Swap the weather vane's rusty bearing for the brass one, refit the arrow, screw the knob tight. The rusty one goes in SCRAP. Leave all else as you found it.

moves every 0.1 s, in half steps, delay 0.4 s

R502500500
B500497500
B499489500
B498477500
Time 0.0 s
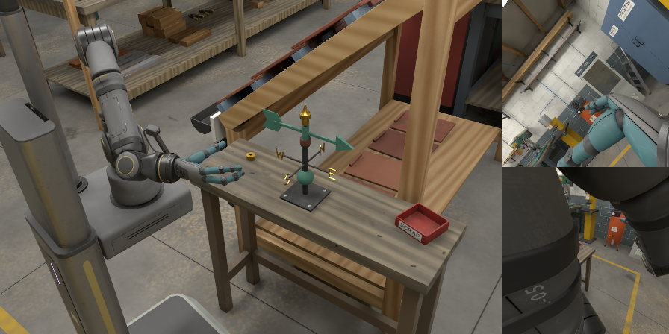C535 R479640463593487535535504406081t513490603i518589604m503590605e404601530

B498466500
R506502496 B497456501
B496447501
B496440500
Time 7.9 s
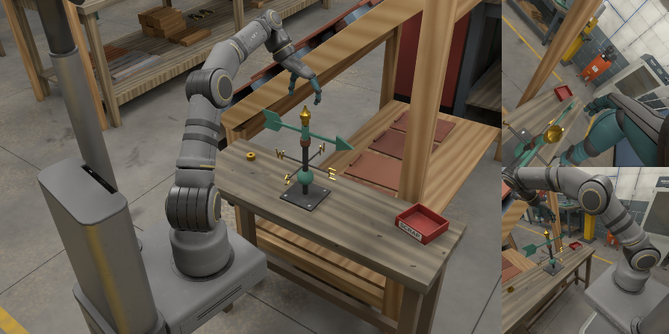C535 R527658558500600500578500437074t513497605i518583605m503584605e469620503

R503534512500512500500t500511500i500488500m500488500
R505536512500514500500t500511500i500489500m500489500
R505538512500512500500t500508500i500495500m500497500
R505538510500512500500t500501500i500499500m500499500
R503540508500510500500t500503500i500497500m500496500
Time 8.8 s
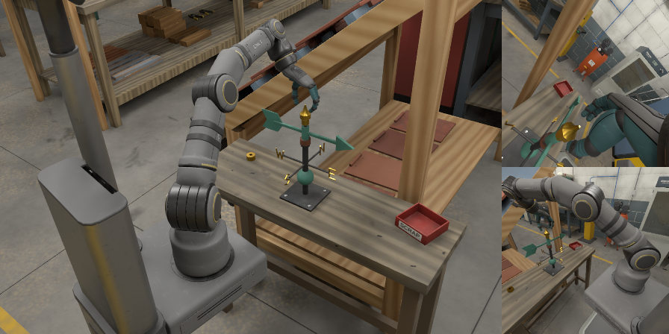C535 R528667561500600500571500430046t513510605i518568605m504570605e471626508

R500510498500498500500t500504500i500495500m500495500
Rt500504500i500498500m500495500
R500500500500500500500t500504500i500501500m500495500
Rt500504500i500501500m500495500
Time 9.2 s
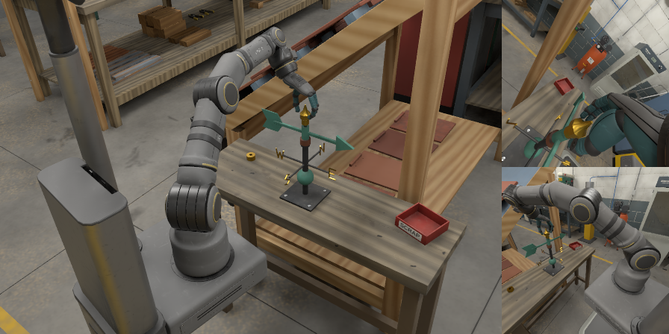C535 R528673562500600500569500428036t513515605i518563605m504564605e472628509

R502500500500500500500t500504500m500500499
Rt500505500m500500499
Rt500501500i500499500m500498500
R502498498500490500500t501514496i500490498m500493498
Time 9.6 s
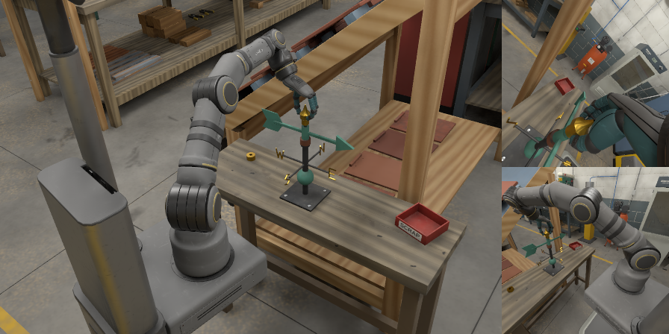C535 R528674562500600500570500428028t513520605i518562605m504559606e471628509

R502498498500478500500t502525490i499482495m500488496
R502498498500466500500
R502498498500460500500
R502498500502456500500t502526489i500481495m501489497
R502498500502454500500t501529487i500479494m502488496
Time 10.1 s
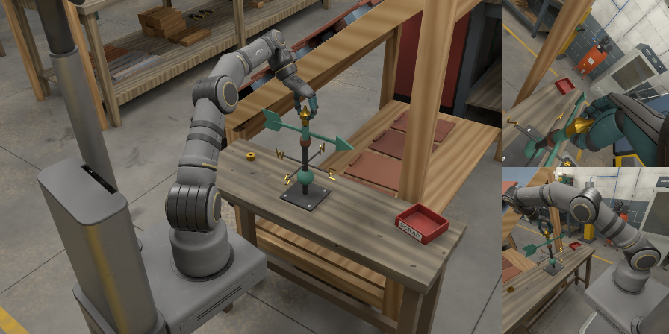C535 R528674562500600500571500429025t513523605i518561605m503559606e471628509

R504498502500452500500t499532484i500477492m502488495
R504498504500454500500
R504498504500466500500t496532485
Rt495532485i502476492
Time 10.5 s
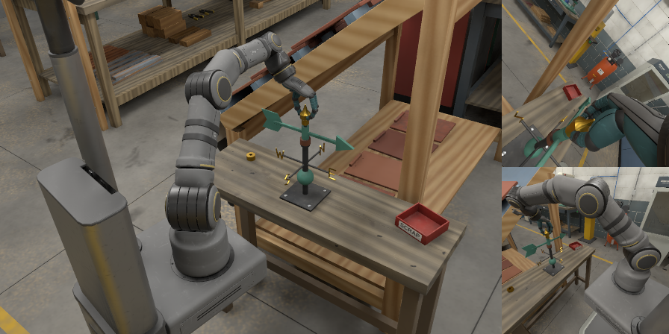C535 R528674562500600500584500445022t516524604i516561605m502557605e468621505

hold
hold
Rt495532484i500477492
R504498504
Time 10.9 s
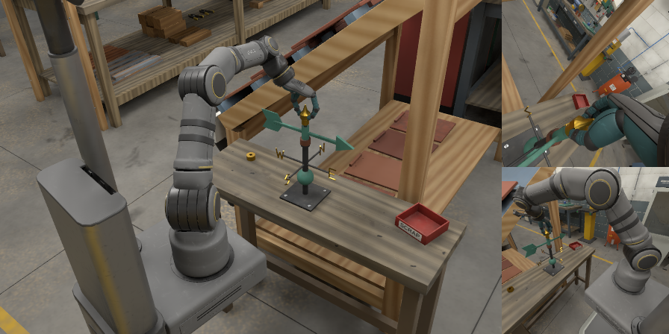C535 R528674561500600500594500467021t519525604i515560605m502556605e466616499

R504500502502490500500
R504500500502478500500t500531485m501486495
R504500498500466500500t503528488i499481494m501487496
R502500496500458500500t504522492i499487496m501489497
